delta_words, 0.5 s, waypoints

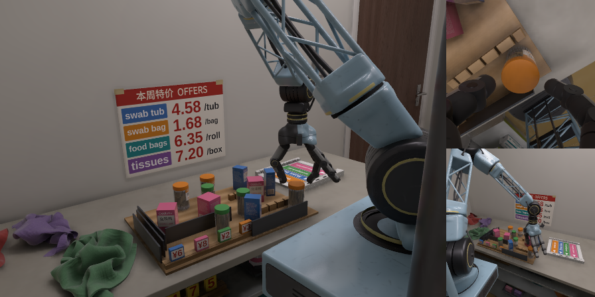R 217 382 968, 2 100 0, 100 -2 -10, 60, tips 0 -43 176, 30 116 165, 0 40 178, -30 114 166. Camera 499, -1 28 96, 100 4 0

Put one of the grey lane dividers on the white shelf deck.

R left 22 up 31 near 41 tipaway 1 ccw 54 tipleft 1 close 1t500501500i500508493m500500500r500507494
